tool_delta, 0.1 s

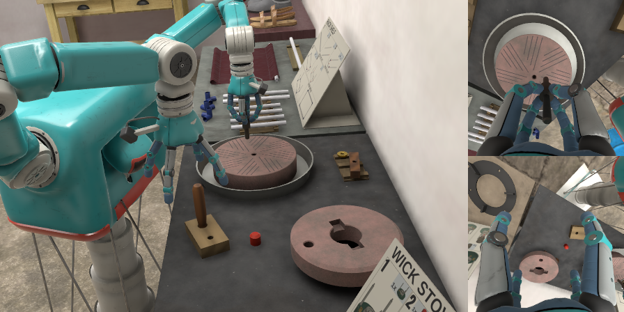R -125 474 826, 0 100 0, 30 0 95, 126, tips 0 -73 123, 72 0 123, 0 72 123, -72 0 123. L -15 591 1318, 0 100 -1, -18 -1 -98, 15, tips 0 15 122, 14 0 122, 0 -13 122, -14 0 122. Base. Camera 785, -4 47 88, 100 8 0

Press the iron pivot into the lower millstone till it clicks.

R500500500500500500500 L506461529500500500485t500473480i462500468m500535468r538500467 B500500500
